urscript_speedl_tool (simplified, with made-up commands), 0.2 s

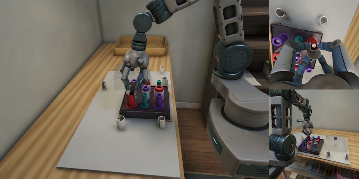R -25 393 680, -19 98 -9, -76 -9 64, 38, tips 0 -29 157, 29 0 157, 0 28 157, -28 0 157. Base. Camera 552, -2 52 85, 100 4 0

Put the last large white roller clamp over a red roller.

speedl(in_tool([0.016, 0.010, 0.021, 0.02, -0.14, -0.01]), a=5)
rq_move(218)
set_thumb([0.000, 0.000, 0.000])
set_index([0.000, 0.000, 0.000])
set_middle([0.000, 0.000, 0.000])
set_ring([0.000, 0.000, 0.000])
set_base([0.000, 0.000, 0.00])
